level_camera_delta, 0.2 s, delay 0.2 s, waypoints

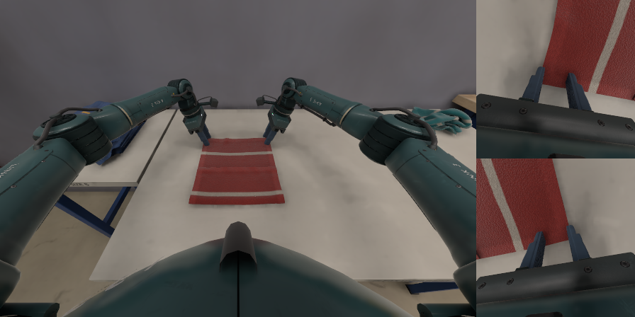R 118 408 513, -29 96 -1, 0 1 100, 36. L -127 410 510, 27 96 0, -1 0 -100, 36. Base. Head 0 46. Camera 1248, 0 72 70, 100 0 0

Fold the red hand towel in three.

R500505500501500499500 L501504500499500501500 B500500500 E500500
